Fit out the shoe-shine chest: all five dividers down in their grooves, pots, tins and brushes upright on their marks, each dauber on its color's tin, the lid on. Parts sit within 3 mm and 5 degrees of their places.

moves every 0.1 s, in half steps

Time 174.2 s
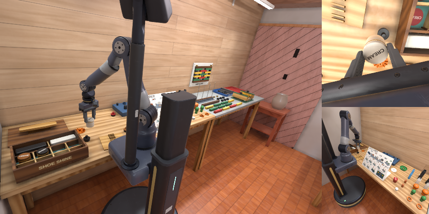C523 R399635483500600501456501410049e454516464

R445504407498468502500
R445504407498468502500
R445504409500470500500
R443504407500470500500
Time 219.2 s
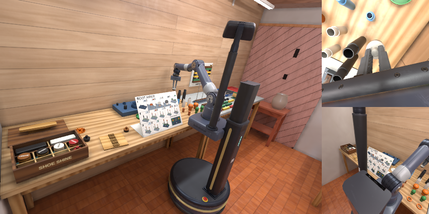C523 R551623693499599484400501508015e589547632

R442496402498474500500
R444498403500466500500
R442496400500462500500
R443496405500462500500
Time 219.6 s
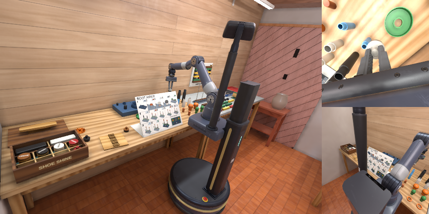C523 R538623673504599484402501483015e583538619

R441498404500462502500
R442498402498462502500
R443498405498464500500
R441498404500462500500
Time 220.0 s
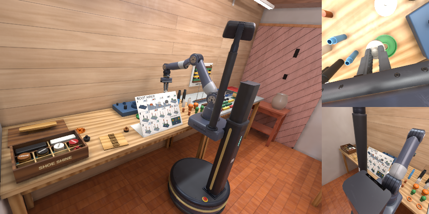C523 R525622652508599486410501456015e578533608

R441498404500462500500
R443498407500464500500
R456498427498472500500
R469498446498478500500
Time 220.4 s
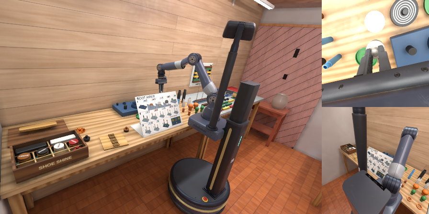C523 R515621636511599488423501437015e572532599

R486500473
R496500492
R500502500500500502500
hold
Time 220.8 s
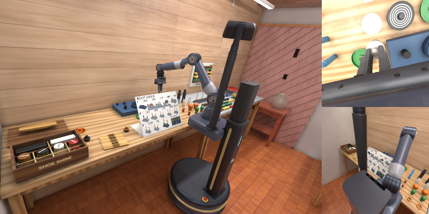C523 R512621632511599488426500433015e571532597

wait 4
R502502502
hold
hold
hold
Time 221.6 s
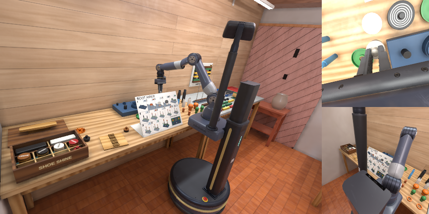C523 R512621633511599488426500433015e571532597

B500501500
B500505500
B500511500
B500517500
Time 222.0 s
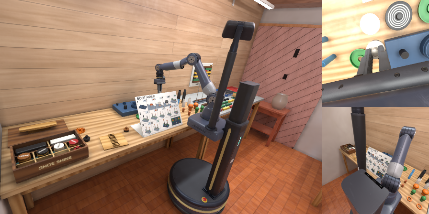C523 R510621631511599488426500433015e569532596

B500523500
B499529499
B499534499
R502500498 B499539500
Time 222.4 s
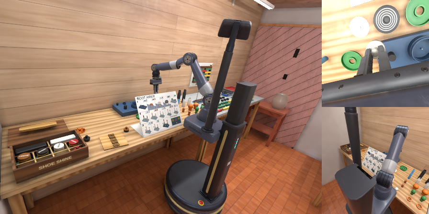C523 R502621624511599488426500433015e560532588

B500543500
B500548499
B499554499
B499557500
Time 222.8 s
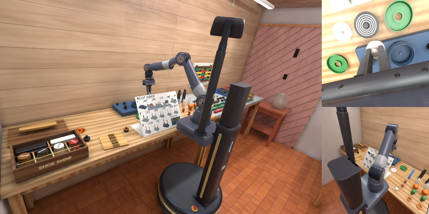C523 R484621609511599488426500433015e545531575

B499560500
B499563499
B499566499
B499570499
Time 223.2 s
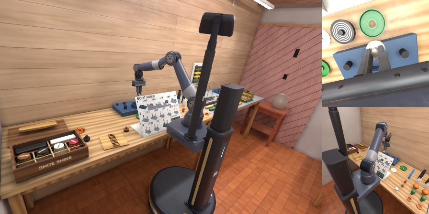C523 R463621591511599488425500433015e524531558

B499572499
B499571499
B499573499
B499573499
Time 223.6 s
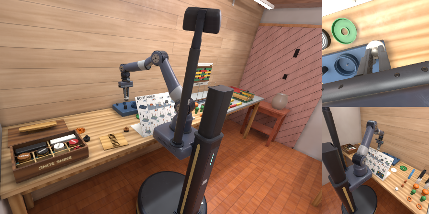C523 R439621571511599488425500434015e500531538

B499575499
B499575500
B499573500
B499572499
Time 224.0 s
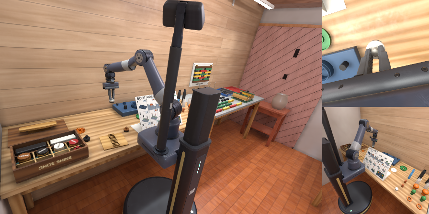C523 R414621551511599488425501434015e475531518

B499570499
B499569499
B499566499
B500563499
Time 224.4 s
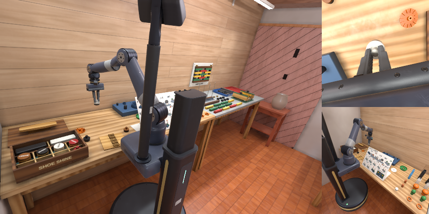C523 R392621533511599488425501434015e453531499

B500559499
B499556500
B499551500
B499547500
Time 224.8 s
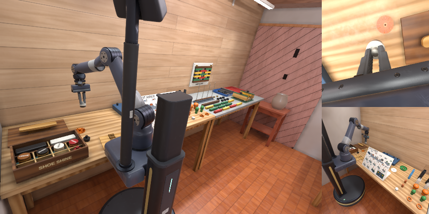C523 R373621518511599488425501434015e434531484

B500542499
B500537499
B499531500
B499526500
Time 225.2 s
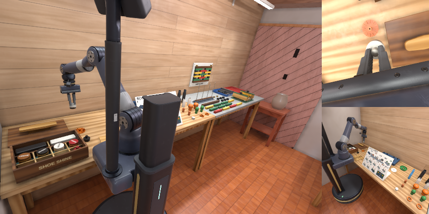C523 R362621509511599488425501434015e421531474

B500521500
B500515500
B500509500
hold
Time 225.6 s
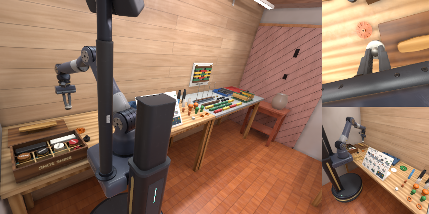C523 R357621505511599488425501434015e416531469

hold
hold
hold
R502502496500498500500
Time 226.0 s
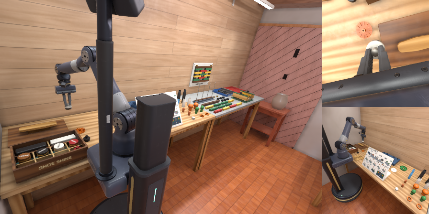C523 R357621505511599488425500434015e416531469

R509508475500492500500
R519514451500484500500
R530518426500476500500
R535522408500470500500
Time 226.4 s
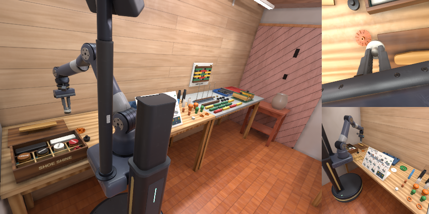C523 R361624496513599489432501426015e418528464

R538524398500468500500
R538524400500468500500
R538524400500466500500
R540526398498466500500
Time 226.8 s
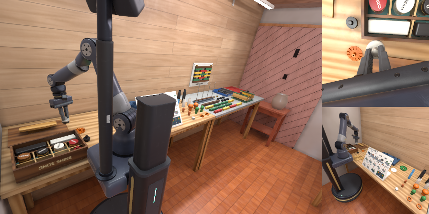C523 R369629471515599494456501410015e423521453

R540526400498468500500
R538526400500468500500
R538524400500466500500
R536524402498468500500
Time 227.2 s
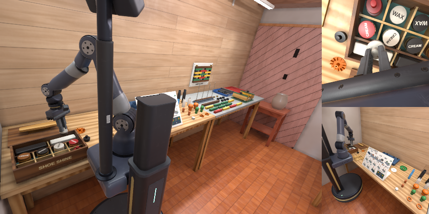C523 R377635450516599498479501402015e426518443

R538524402498468500500
R536524406500468500500
R528520428500476500500
R521514447498484498500
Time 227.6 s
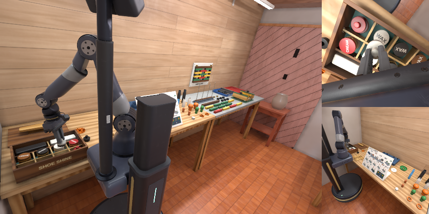C523 R384639431516599501500502400015e428517434

R512508473498492500500
R502504492
hold
hold
R502524498500498500500
